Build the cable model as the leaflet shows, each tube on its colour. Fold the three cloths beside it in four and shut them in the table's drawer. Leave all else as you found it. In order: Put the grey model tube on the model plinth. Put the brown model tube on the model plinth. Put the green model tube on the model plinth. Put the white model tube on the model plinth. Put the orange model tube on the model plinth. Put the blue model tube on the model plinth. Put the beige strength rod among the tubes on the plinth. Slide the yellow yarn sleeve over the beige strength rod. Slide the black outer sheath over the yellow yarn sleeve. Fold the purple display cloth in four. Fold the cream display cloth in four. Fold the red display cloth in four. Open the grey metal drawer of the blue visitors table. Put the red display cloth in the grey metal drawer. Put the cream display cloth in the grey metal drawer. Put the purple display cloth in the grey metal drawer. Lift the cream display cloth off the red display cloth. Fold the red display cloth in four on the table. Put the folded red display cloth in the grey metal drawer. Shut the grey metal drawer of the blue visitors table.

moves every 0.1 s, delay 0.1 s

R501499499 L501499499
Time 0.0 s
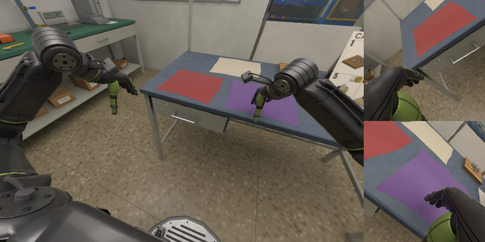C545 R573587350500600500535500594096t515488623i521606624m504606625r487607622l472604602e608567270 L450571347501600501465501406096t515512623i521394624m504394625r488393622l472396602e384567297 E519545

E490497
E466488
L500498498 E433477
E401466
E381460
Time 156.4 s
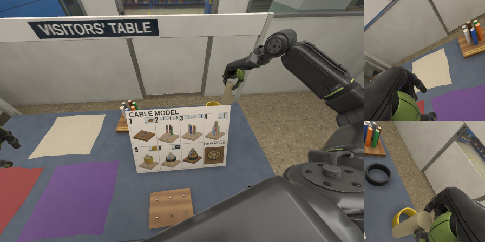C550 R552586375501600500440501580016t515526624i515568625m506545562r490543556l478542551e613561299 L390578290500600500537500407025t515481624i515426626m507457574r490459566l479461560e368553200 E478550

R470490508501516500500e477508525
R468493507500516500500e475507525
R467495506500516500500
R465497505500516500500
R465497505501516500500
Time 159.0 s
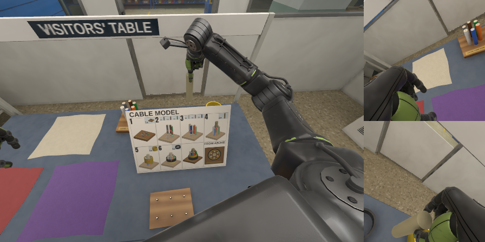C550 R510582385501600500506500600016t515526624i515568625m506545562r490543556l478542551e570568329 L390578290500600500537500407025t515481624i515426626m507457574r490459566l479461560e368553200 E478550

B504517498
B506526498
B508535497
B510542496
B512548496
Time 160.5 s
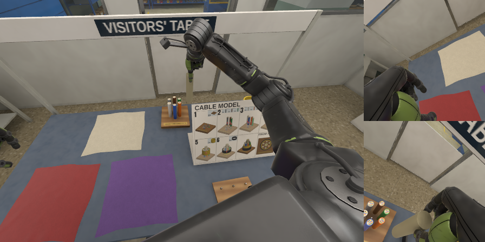C550 R511582385501600500506500600016t515526624i515568625m506545562r490543556l478542551e569568328 L390578290500600500537500407025t515481624i515426626m507457574r490459566l479461560e367553200 E478550

B508532497
B505524498
B503515499
hold
hold
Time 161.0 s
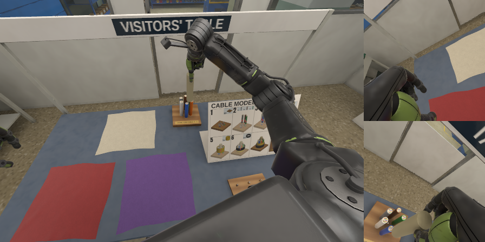C550 R511582385501600500506500600016t515526624i515568625m506545562r490543556l478542551e572568329 L391578290500600500537500407025t515481624i515426626m507457574r490459566l479461560e369553201 E478550

hold
hold
hold
hold
hold
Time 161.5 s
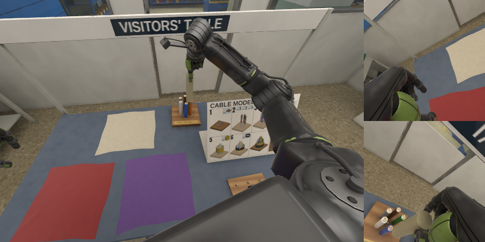C550 R510582385501600500507500600016t514526624i515568625m506545562r490543556l478542551e570568329 L390578290500600500537500407025t515481624i515426626m507457574r490459566l479461560e368553200 E478550

hold
hold
hold
Re504490501
Re510479501
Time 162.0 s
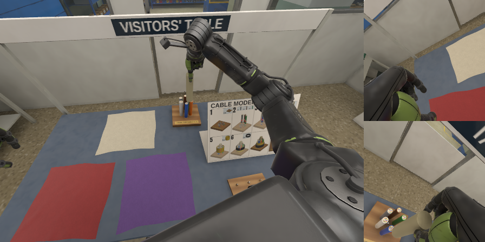C550 R510582385501600500506500600016t514526624i515568625m506545562r490543556l478542551e570568329 L390578290500600500537500407025t515481624i515426626m507457574r490459566l479461560e368553200 E478550

Re513473500
Re509475500
Re509474499
Re507475499
Re505475498
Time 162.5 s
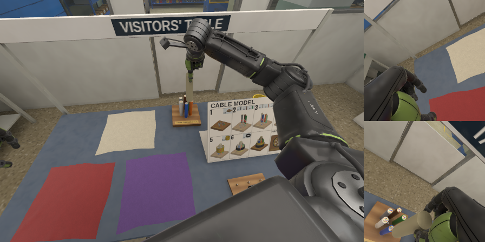C550 R510582385501600500507500600016t515526624i515568625m506545562r490543556l478542551e577553329 L390578290500600500537500407025t515481624i515426626m507457574r490459566l479461560e368553200 E478550

Re503474498
Re504476497
Re502478497
R501497499e501473496
Re499474496
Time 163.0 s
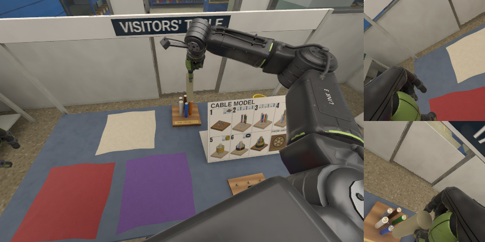C550 R510582385501600500506500600016t514526624i515568625m506545562r490543556l478542551e578540327 L390578290500600500537500407025t515481624i515426626m507457574r490459566l479461560e368553200 E478550

Re499475495
Re497480496
R501498499
Rt500523493i504477492
hold
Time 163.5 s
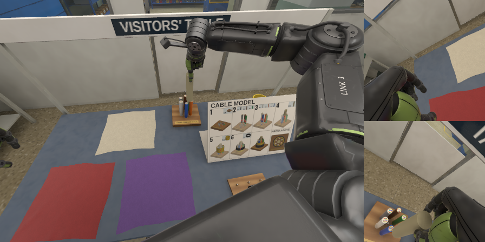C550 R510582385501600500506500600016t514526624i515568625m506545562r490543556l478542551e578531325 L390578290500600500537500407025t515481624i515426626m507457574r490459566l479461560e368553200 E478550

hold
R500499502
R499499504
R497500507t504523493
R496500510
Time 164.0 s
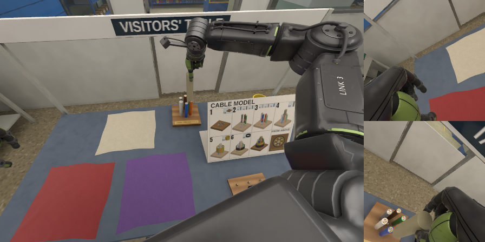C550 R510582386501600500506500600015t512526624i515568625m506545562r490543556l478542551e577532326 L390578290500600500537500407025t515481624i515426626m507457574r490459566l479461560e368553200 E478550

R495501514
R495502516500500501500
R496505514
R497506510
R499507504
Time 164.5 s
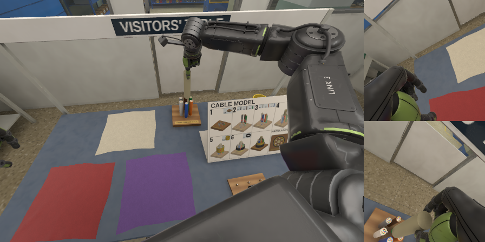C550 R507585394500600499506501600016t513526624i515568625m506545562r490543556l478542551e571534328 L390578290500600500537500407025t515481624i515426626m507457574r490459566l479461560e368553200 E478550

R500507501
R501506499
R501505499
hold
hold
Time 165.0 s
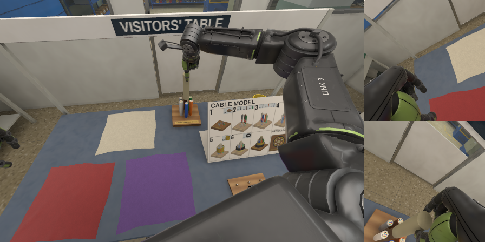C550 R506589395500600500506500600016t513526624i515568625m506545562r490543556l478542551e571536329 L390578290500600500537500407025t515481624i515426626m507457574r490459566l479461560e368553200 E478550

hold
Rt505523493
R500500498501501500500
R500502498e498498500
R500503499
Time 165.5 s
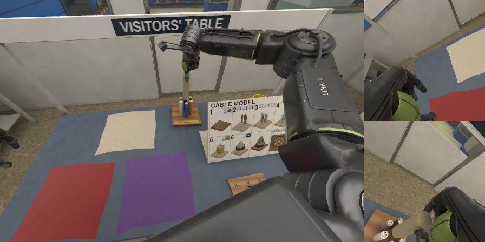C550 R506589395500600500507500600016t515526624i515568625m506545562r490543556l478542551e571535329 L390578290500600500537500407025t515481624i515426626m507457574r490459566l479461560e368553200 E478550

R500503499
R500504499
R500504499t501523493
R501504499
R501504499
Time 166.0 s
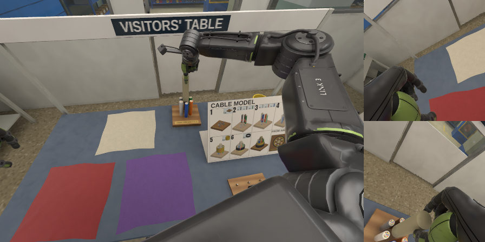C550 R506592395500600500507500600016t515526624i515568625m506545562r490543556l478542551e570536329 L390578290500600500537500407025t515481624i515426626m507457574r490459566l479461560e368553200 E478550

R501504499
R501504499
R501504499
R501504499
R501504499
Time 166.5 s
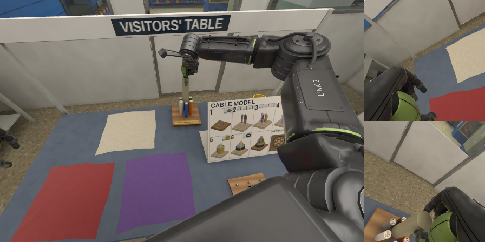C550 R506595395500600500507500600016t515526624i515568625m506545562r490543556l478542551e570538329 L390578290500600500537500407025t515481624i515426626m507457574r490459566l479461560e368553200 E478550

R501504499
R501504499
R501504499
R501504499
R501504499
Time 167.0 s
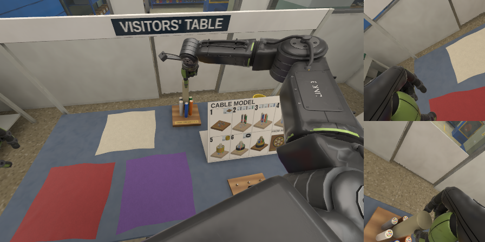C550 R506598395500600500507500600016t515526624i515568625m506545562r490543556l478542551e570539330 L390578290500600500537500407025t515481624i515426626m507457574r490459566l479461560e368553200 E478550

R501504499
R501504499
R501504499
R501504499
R501503499
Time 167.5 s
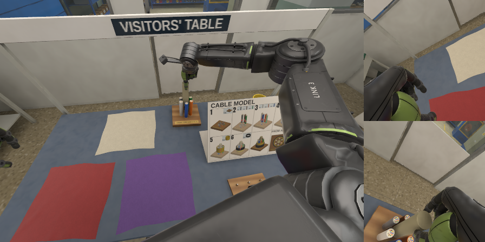C550 R506601395500600500507500600016t515526624i515568625m506545562r490543556l478542551e570541330 L390578290500600500537500407025t515481624i515426626m507457574r490459566l479461560e368553200 E478550

R501504499
R501504499
R501504499
R501504499
R501504499
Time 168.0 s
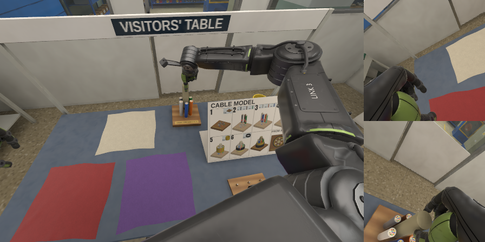C550 R506604395500600500507500600016t515526624i515568625m506545562r490543556l478542551e570542330 L390578290500600500537500407025t515481624i515426626m507457574r490459566l479461560e368553200 E478550

R501504499e499499500
R501504499
R501503499
R501504499
R501504499
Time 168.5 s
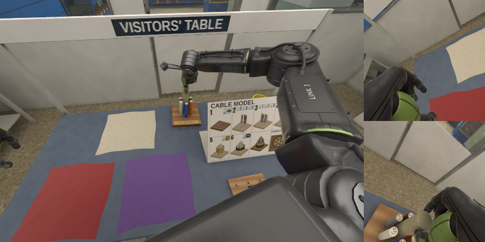C550 R506607395500600500507500600016t515526624i515568625m506545562r490543556l478542551e569543330 L390578290500600500537500407025t515481624i515426626m507457574r490459566l479461560e368553200 E478550

R501504499
R501504499
R501504499
R500504499
R500504499
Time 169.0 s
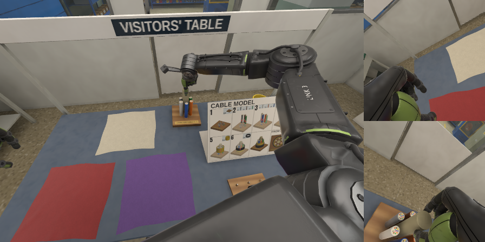C550 R506610395500600500507500600016t515526624i515568625m506545562r490543556l478542551e569544331 L390578290500600500537500407025t515481624i515426626m507457574r490459566l479461560e368553200 E478550

R501504499
R501504499
R501504499
R501504499
R501504499
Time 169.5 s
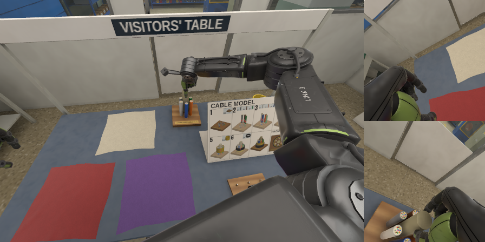C550 R506613395500600500507500600016t515526624i515568625m506545562r490543556l478542551e569546331 L390578290500600500537500407025t515481624i515426626m507457574r490459566l479461560e368553200 E478550

R501504499
R501503499
R501503499
R501504499
R501505499
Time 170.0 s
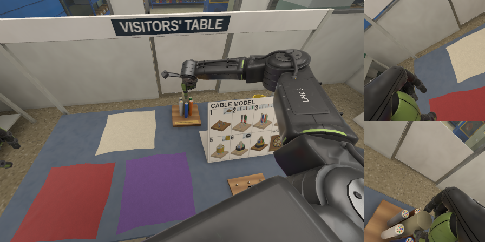C550 R506616395500600500507500600016t515526624i515568625m506545562r490543556l478542551e568547331 L390578290500600500537500407025t515481624i515426626m507457574r490459566l479461560e368553200 E478550

R501504499
R501503499
R501503499
R501504499
R501498499
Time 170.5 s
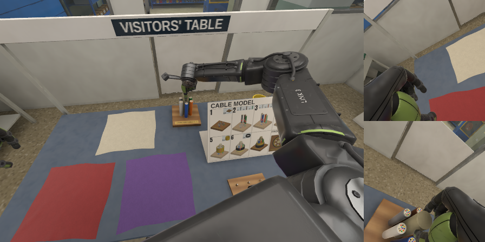C550 R506618395500600501507499600016t514526624i515568625m506545562r490543556l478542551e568549331 L390578290500600500537500407025t515481624i515426626m507457574r490459566l479461560e368553200 E478550

hold
R501499500
hold
hold
hold
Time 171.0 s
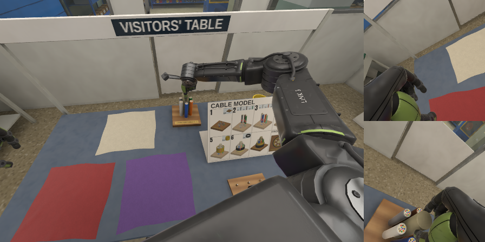C550 R506618395500600500507500600016t514526624i515568625m506545562r490543556l478542551e568548331 L390578290500600500537500407025t515481624i515426626m507457574r490459566l479461560e368553200 E478550

Rt501517496i502484496
Rt500505499i501495499
Rt500499500i500501500
Rt500497500i500503500
Rt500494500i500505500m500500501
Rt501489500i500510500m500499505r500499502l500499501
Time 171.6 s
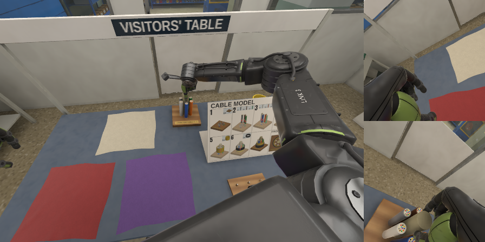C550 R506618395500600500507500600021t514522625i515571625m506545562r490543556l478542551e568548331 L390578290500600500537500407025t515481624i515426626m507457574r490459566l479461560e368553200 E478550

Rt501492500i500508500m500498507r500498506l501498505
Rt501496500i500504500m500498508r500498504l501497505
Rm500500506r500498507l501498506
Rm500501505
Rr500500505l500500503
